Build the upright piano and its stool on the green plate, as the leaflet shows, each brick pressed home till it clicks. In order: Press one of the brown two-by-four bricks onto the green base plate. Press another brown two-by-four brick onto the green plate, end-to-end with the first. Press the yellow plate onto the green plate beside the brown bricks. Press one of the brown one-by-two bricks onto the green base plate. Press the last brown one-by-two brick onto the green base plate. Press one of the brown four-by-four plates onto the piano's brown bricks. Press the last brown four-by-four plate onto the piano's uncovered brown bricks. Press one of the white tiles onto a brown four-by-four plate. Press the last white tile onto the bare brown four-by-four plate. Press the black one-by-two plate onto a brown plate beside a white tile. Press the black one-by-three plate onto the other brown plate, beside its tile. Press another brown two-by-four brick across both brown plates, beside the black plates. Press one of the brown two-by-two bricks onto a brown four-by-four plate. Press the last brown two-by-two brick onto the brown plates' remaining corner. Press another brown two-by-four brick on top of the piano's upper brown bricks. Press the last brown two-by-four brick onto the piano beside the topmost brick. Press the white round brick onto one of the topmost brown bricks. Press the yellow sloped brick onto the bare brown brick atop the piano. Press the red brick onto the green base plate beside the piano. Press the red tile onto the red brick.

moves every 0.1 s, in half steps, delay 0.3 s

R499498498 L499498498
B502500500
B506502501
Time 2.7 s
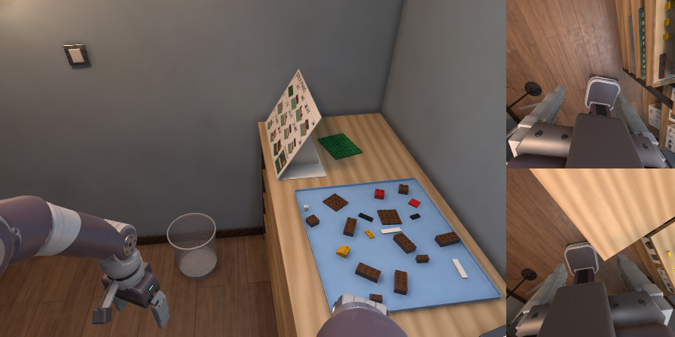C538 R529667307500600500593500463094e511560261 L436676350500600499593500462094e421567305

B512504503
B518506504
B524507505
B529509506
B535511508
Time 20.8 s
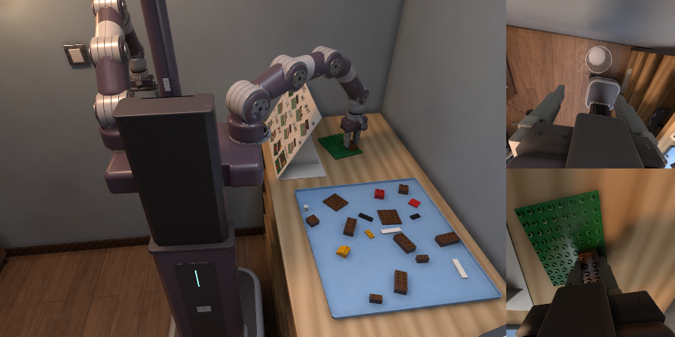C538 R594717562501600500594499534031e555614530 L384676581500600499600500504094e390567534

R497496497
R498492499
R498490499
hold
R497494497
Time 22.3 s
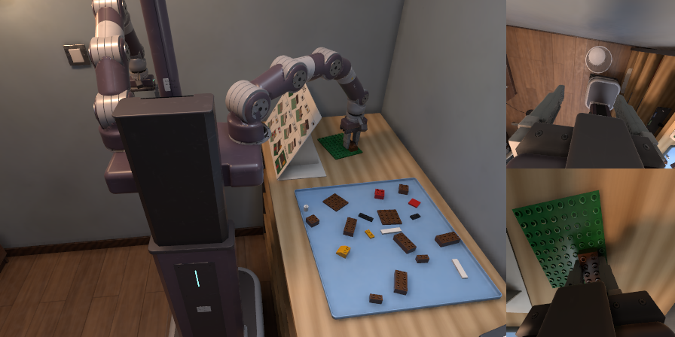C538 R594718562501600500594500534031e555615530 L384676581500600499600500504094e390567534

R499512498
R499500498500500500510
R499498498500500500509
R497498497
hold
R497492495
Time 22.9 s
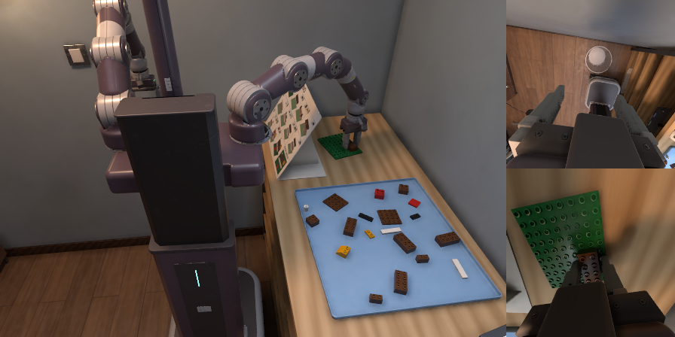C538 R594719562501600500594500534040e554614530 L385676581500600499600500504094e390568534

R497472489
R493452473500504500500
R485450442500510500500
R479458411500514500500
R476468393500518500500
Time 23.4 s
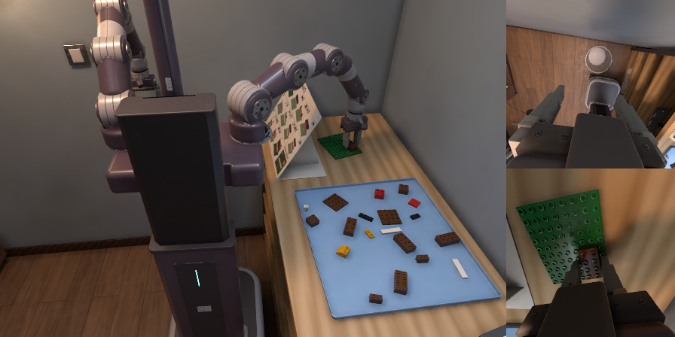C538 R594715560501600500594499534040e554611529 L385676581500600499600500504094e390567534

R475478389499520502505
R473486389499522502500
R473490389498522501500
R474492387498524501500
R475494389498526501500
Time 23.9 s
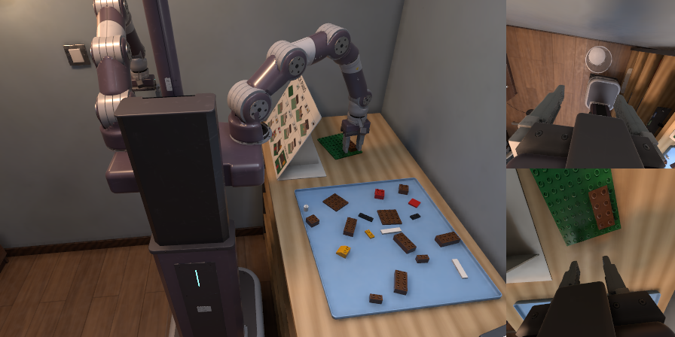C538 R589706536501600501598499519045e555592517 L385676581500600499600500504094e390567534

R474496387498526499500
R474498387498526499500
R474500387499526502500
R474502387499526502500
R473504389498526501500
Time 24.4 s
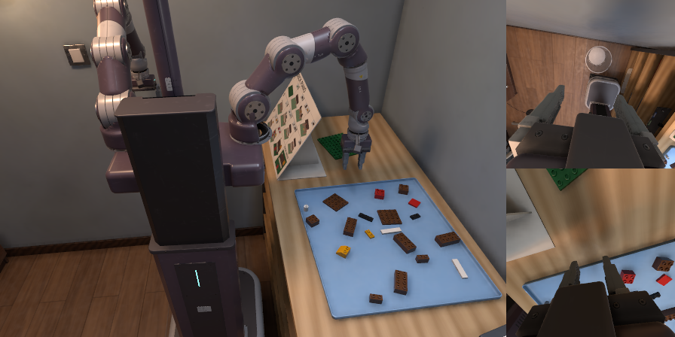C538 R582705506501600501600499496045e556584500 L385676581500600499600500504094e390567534

R475504389498524501500
R473504389498522499500
R475506389498522499500
R475508397498520501500
R479510407498516501500
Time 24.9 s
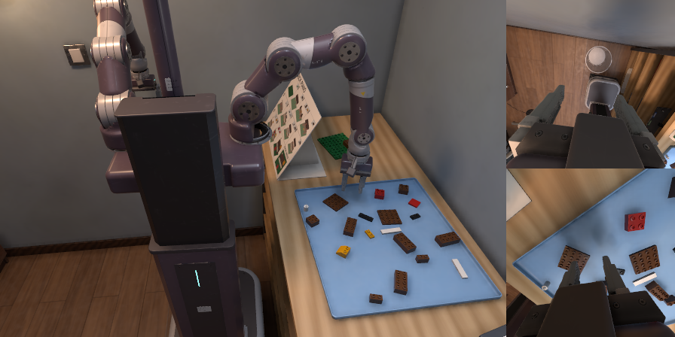C538 R576706476500600501596500473045e556582479 L385676581500600499600500504094e390567534

R482510424498512499500
R485512442498508499500
R491514460498506499500
R494514476
R495510488500502500500
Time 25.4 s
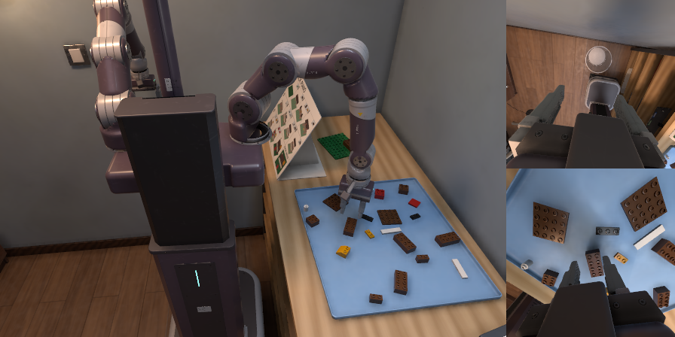C538 R571709452500600501591500459045e553584459 L385676581500600499600500504094e390567534

hold
hold
hold
R500510500498494499500
R502524501500488500500
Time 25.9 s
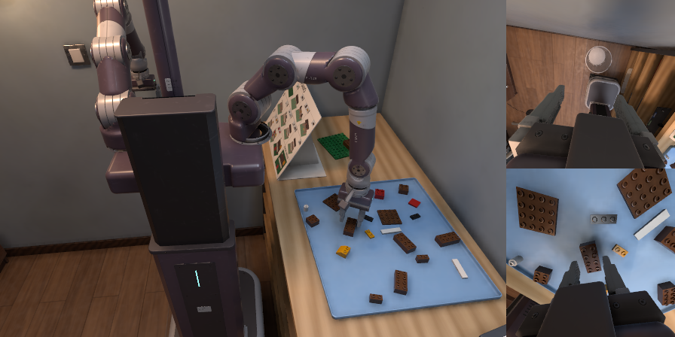C538 R570712447500600500590500456045e553587454 L385676581500600499600500504094e390567534

R500532500500490500500
R500530500
R498518501
R498504499
hold
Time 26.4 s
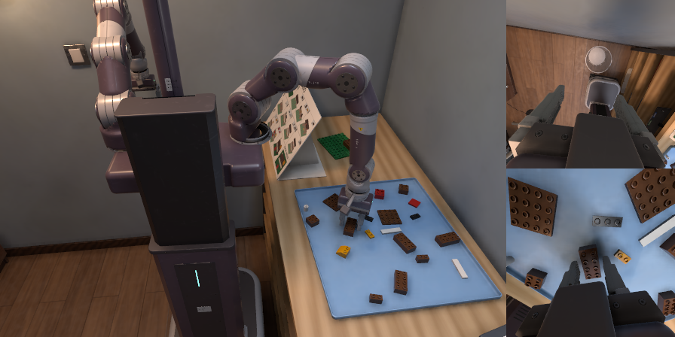C538 R570717447500600500592500462045e555591453 L385676581500600499600500504094e390567534

R498496499500500500460
R498498499500500500460
R498498499500500500469
hold
hold
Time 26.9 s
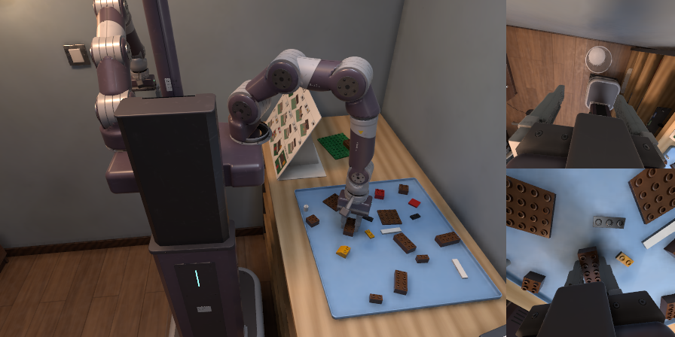C538 R571719447500600500593500462031e556594453 L385676581500600499600500504094e390567534

hold
R501474511500498500500
R503452526500496500500
R506450558500492500500
R510458588500486500500
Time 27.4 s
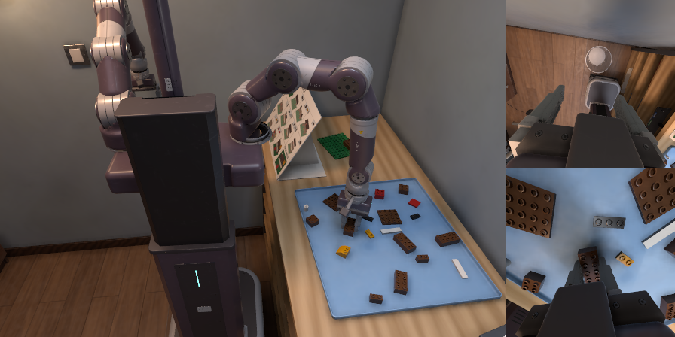C538 R570718448500600500593500462031e556593453 L385676581500600499600500504094e390567534

R514470604502484501500
R515478610502484501500
R515484610502484501500
R515488610502482501500
R515490610502480501500
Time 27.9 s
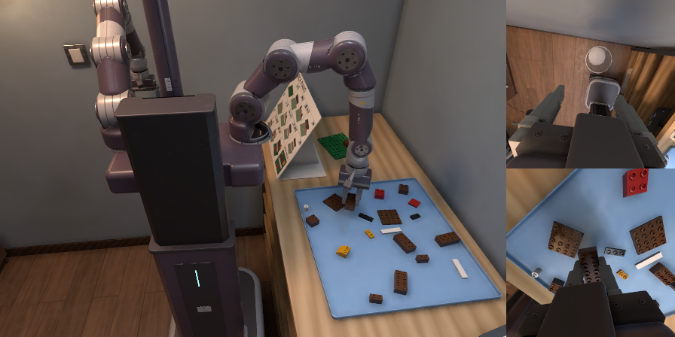C538 R574707468500600499596500472031e555583469 L385676581500600499600500504094e390567534

R514492612502480501500
R514494612502480501500
R515496610502478499500
R515496610502478499500
R515498610502480501500
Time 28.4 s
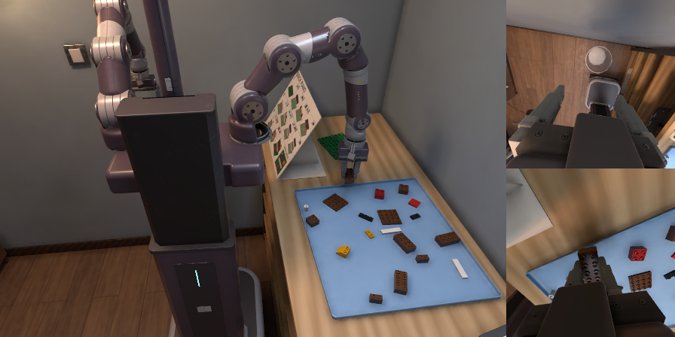C538 R578705498500600498599500489031e555581492 L385676581500600499600500504094e390567534

R515498610502480501500
R514500612502478501500
R514500612502480501500
R515500610502480499500
R515502610502482499500
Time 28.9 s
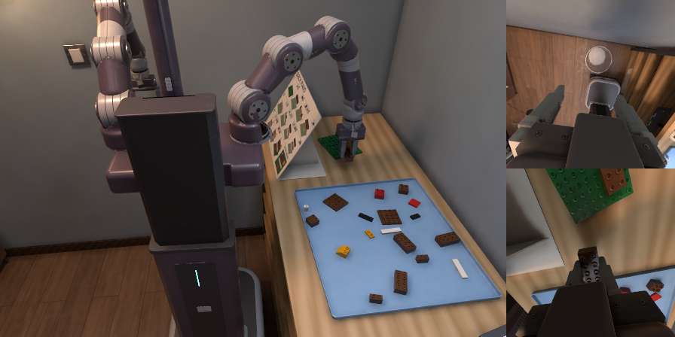C538 R582704529500600498600500509031e553585511 L385676581500600499600500504094e390567534

R515504610502484501500
R514506604502486501500
R513508595504486499500
R509508577504488499500
R508510560502492499500
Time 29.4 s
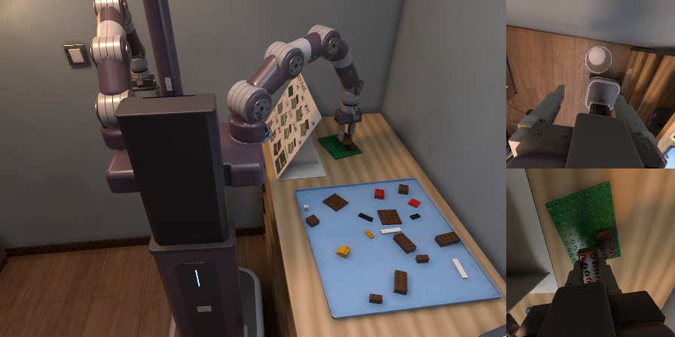C538 R586705559500600497597501526031e550596527 L385676581500600499600500504094e390567534

R506512539
R502514523502496499500
R499514510
R499510502500500500500
hold
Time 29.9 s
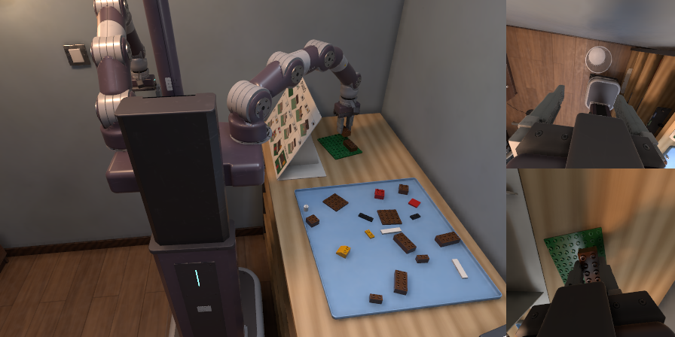C538 R589708576500600498595500533031e549610536 L385676581500600499600500504094e390567534

hold
R497498497
hold
R497500497
R496510499
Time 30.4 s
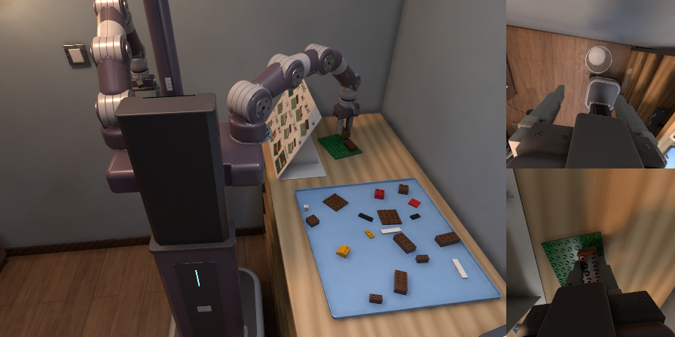C538 R589711577500600499594500533031e549613537 L385676581500600499600500504094e390567534

R496522499
R499522498
R499518496
R499512496
R499510498
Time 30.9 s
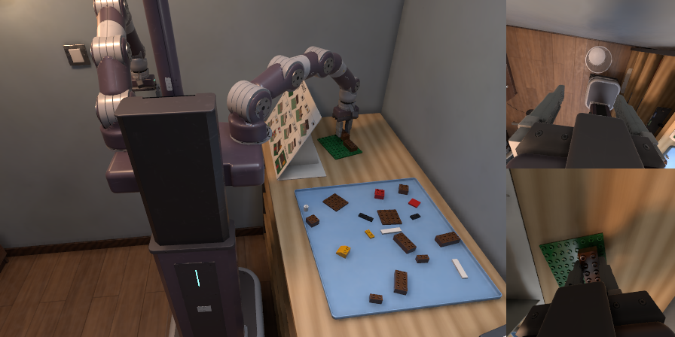C538 R588714577500600498594500533031e549616537 L385676581500600499600500504094e390567534

R499510498
R499514498
R499522498
R499528498
R499528498500500500500
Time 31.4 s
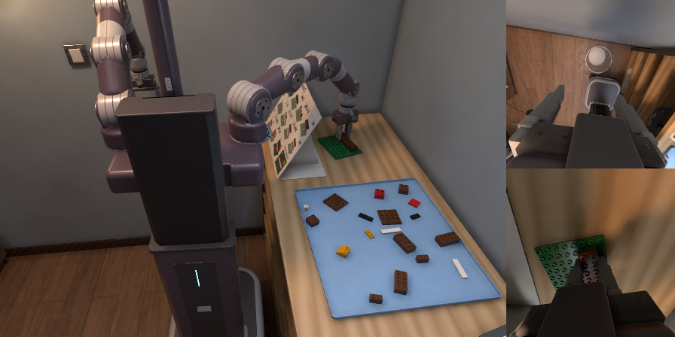C538 R589717577500600499594500533031e549619537 L385676581500600499600500504094e390567534

hold
hold
R499510498
R499500498500500500510
R499498498500500500509
hold
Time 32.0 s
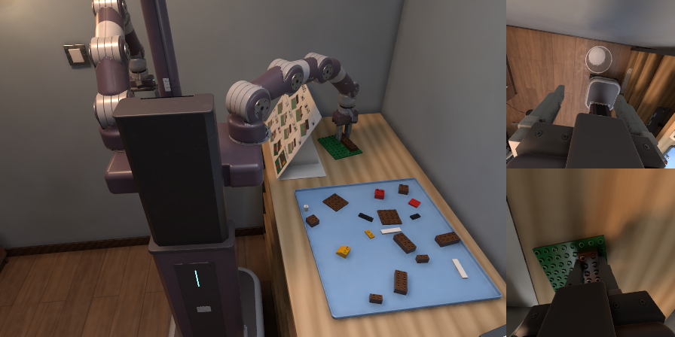C538 R589718577501600499594499533031e549621537 L384676581500600499600500504094e390567534

hold
R497490495
R497474489500502500500
R496456476500504500500
R495452445500514500500
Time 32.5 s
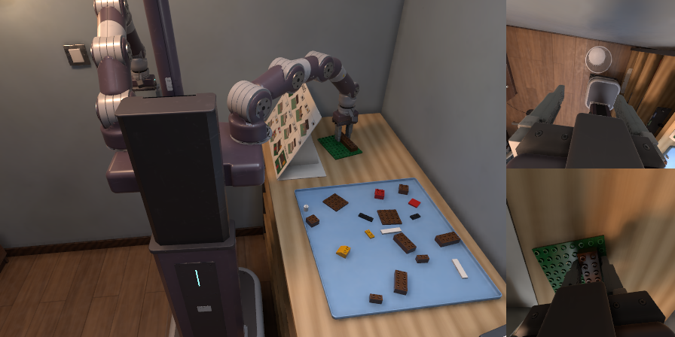C538 R589718576501600499594499534040e549619537 L385676581500600499600500504094e390567534

R493458415499522502500
R493468398499528502500
R493478394499530504505
R491486393497530503500
R493488394497532503500
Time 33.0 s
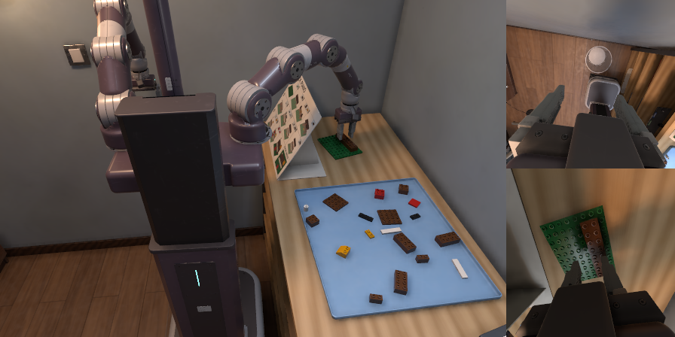C538 R588708563501600500598499522040e550604531 L385676581500600499600500504094e390567534

R493490394497536503500e519464449 Le500502500
R492492396497536503500
R491496398497536503500
R492496402495536503500
R492498404495536503500
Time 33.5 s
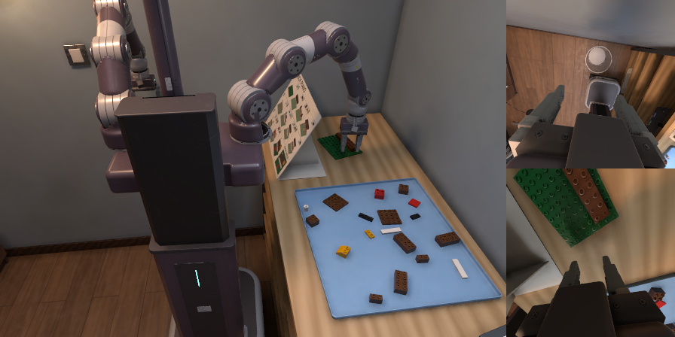C538 R587705534498600499600502491045e554591517 L385676581500600499600500504094e390567534

R493498407495536503500
R493498407496536501500
R494498405496536501500
R494500405497536503500
R492502404497536503500
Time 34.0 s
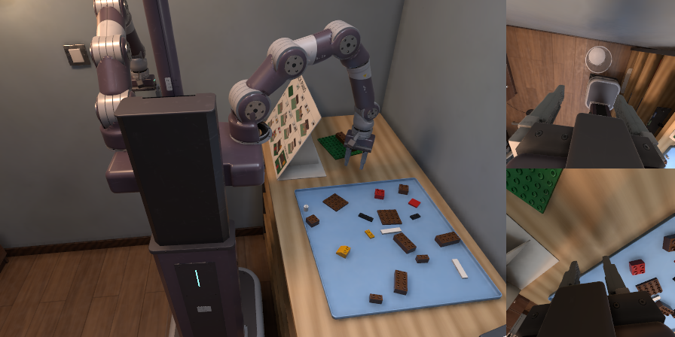C538 R585705508495600498591504458045e557586502 L385676581500600499600500504094e390568534

R492502402495536503500
R491502398493536502500
R493502394494536500500
R493504392496534501500
R493506392495532503500
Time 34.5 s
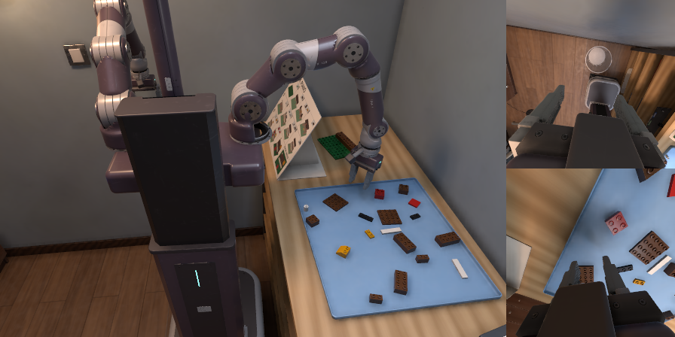C538 R584706483492600497572504430045e560585485 L385676581500600499600500504094e390568534

R493508398495530503500
R493508407494526500500
R494508417494522500500
R496508434496516501500
R498510449498512499500
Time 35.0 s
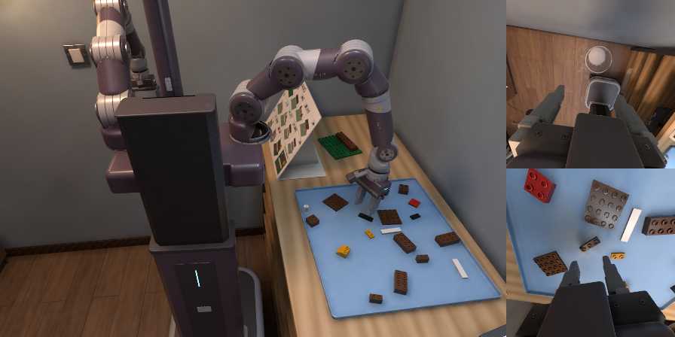C538 R582707455489599497548502412045e559587465 L385676581500600499600500504094e390568534

R497512466498510499500
R497512481
R498506491498502499500
hold
hold
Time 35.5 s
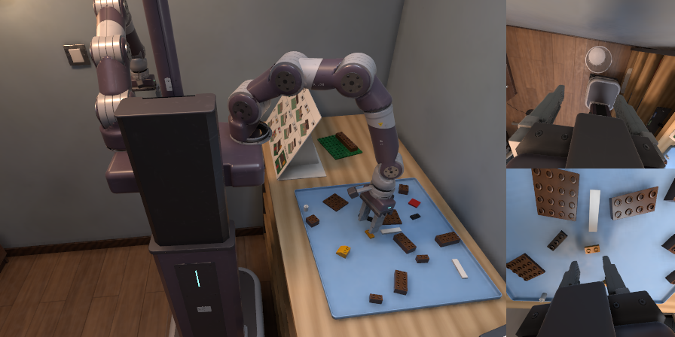C538 R582711441488599496536501407045e558592455 L385676581500600499600500504094e390568534

hold
hold
R501516498
R502534499
R502538499
R500530500
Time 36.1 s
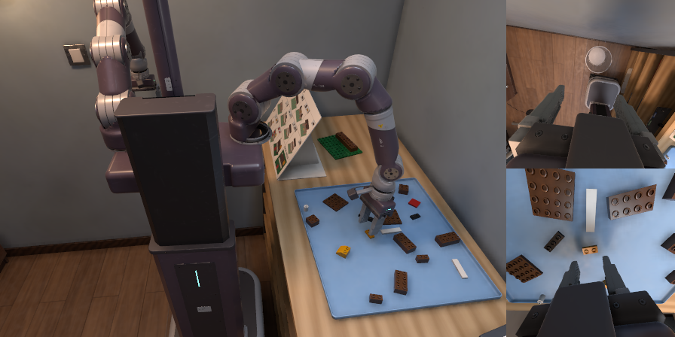C538 R582711440489599496536500407045e558593454 L385676581500600499600500504094e390568534

R498516499
hold
hold
R498498499500500500460
R498498499500500500460
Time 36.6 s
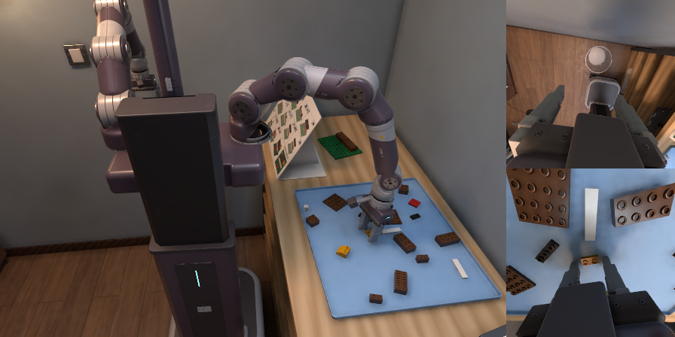C538 R583719440488599496536500407045e560600453 L385676581500600499600500504094e390568534

R498498499500500500464
hold
hold
hold
R499480516
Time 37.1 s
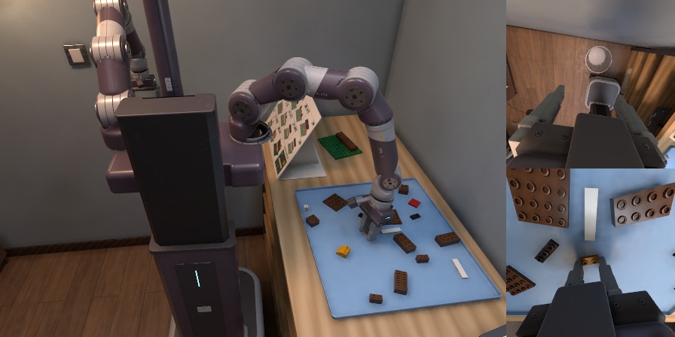C538 R582719440488599496536500407031e560600453 L385676581500600499600500504094e390568534

R499462539
R497458568
R499462591
R500468602
R499472606
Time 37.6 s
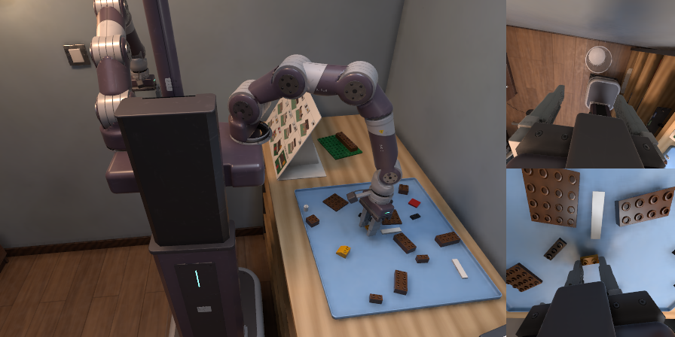C538 R582716444489599495536500407031e560596456 L385676581500600499600500504094e390568534

R499474606
R499476608
R499478608
R499480608502502501500
R499480608
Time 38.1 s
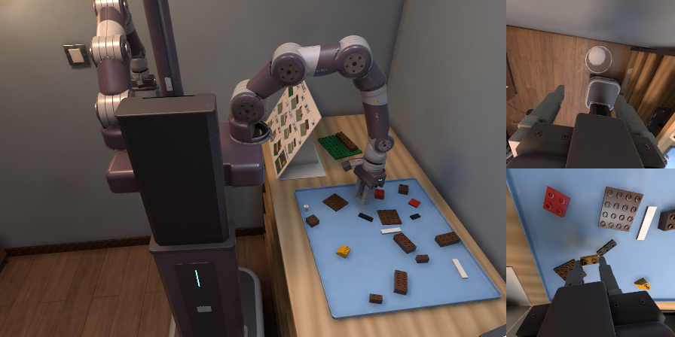C538 R583707471489599495536499407031e560587476 L385676581500600499600500504094e390568534

R501482608
R501484608
R501484608
R498486610
R501488608
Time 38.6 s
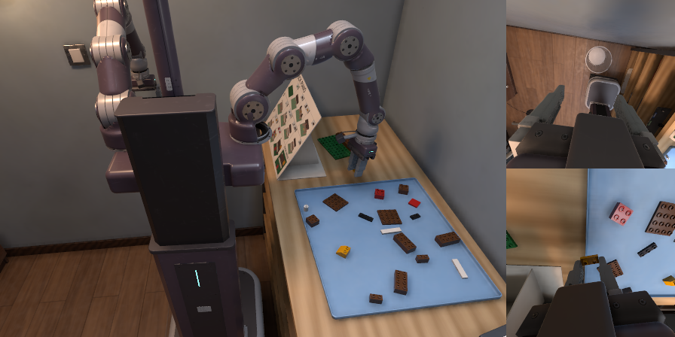C538 R583702501489599495535499406031e557584496 L385676581500600499600500504094e390568534

R500490610
R500492610
R501498608
R501502606504502501500
R499506598
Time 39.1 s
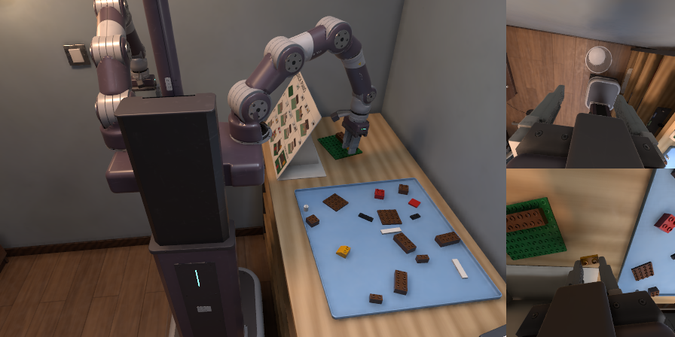C538 R583699530489599495535499406031e553586513 L385676581500600499600500504094e390568534

R499514585
R499522568
R500530552
R500538531
R498544516
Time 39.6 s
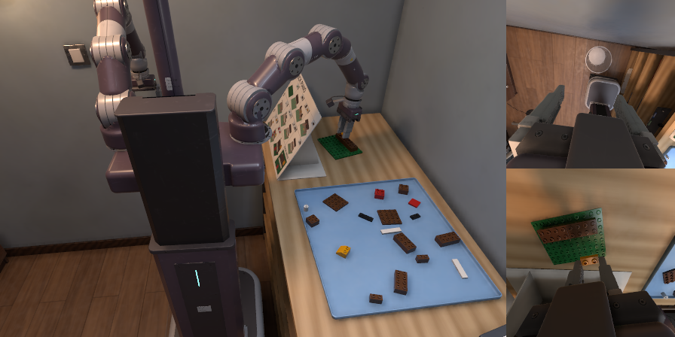C538 R583701558488599495534500406031e551596528 L385676581500600499600500504094e390567534

R498534506
R500516500
R501504498
R499500498
hold
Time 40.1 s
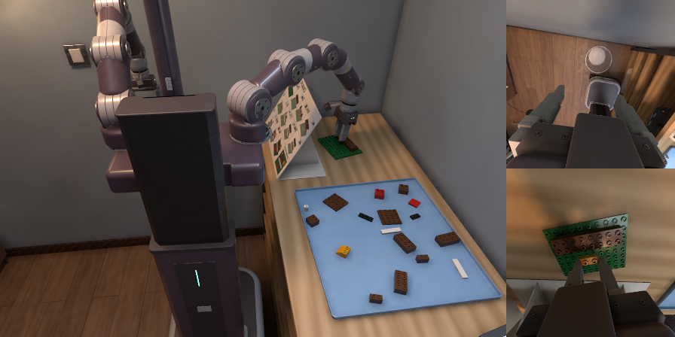C538 R583711566488599496534500406031e551608533 L385676581500600499600500504094e390567534

hold
R499510498
R499522498
R498524499
R498520499
